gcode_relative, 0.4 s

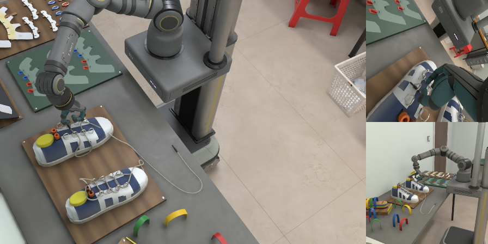R 502 130 921, 36 13 -92, -93 2 -37, 5, tips 14 27 91, 15 52 92, 6 36 62. Base. Camera 723 892 2103, -38 -41 -83, -82 57 9

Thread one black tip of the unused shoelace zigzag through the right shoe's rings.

G91 G1 X4.4 Y-21.2 Z-11.7 A22.1 B-1.8 C8.9 S4.5
